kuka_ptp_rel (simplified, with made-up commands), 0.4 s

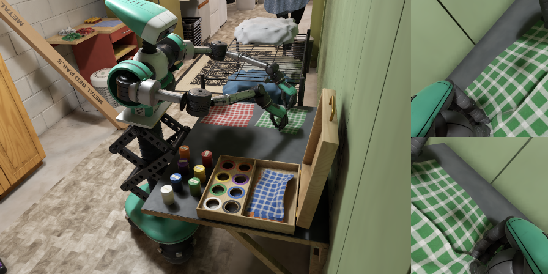R joints 88 3 -96 61 -130 57 -114, 631 92 15, 0 4 -100, 99 13 1, 1, tips 16 40 122, 21 55 125, 4 57 124, -12 53 122, -27 55 109. L joints 81 50 -83 69 85 -41 -3, 664 286 17, 2 -3 -100, -93 36 -3, 0, tips 15 -40 125, 21 -52 126, 3 -49 125, -13 -47 122, -28 -48 109. Torso joints 219. Base. Camera 725 -1253 837, -28 79 -55, 96 28 -8

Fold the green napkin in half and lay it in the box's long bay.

R: PTP_REL {A1 0.47, A2 0.16, A3 0.26, A4 0.36, A5 0.35, A6 0.44, A7 -0.19}
R: GRIP(0.0)
R: SET_ring({ring_x 0.0, ring_y -1.2, ring_z 0.0})
L: PTP_REL {A1 0.41, A2 0.46, A3 0.12, A4 0.90, A5 -0.35, A6 -0.54, A7 0.65}
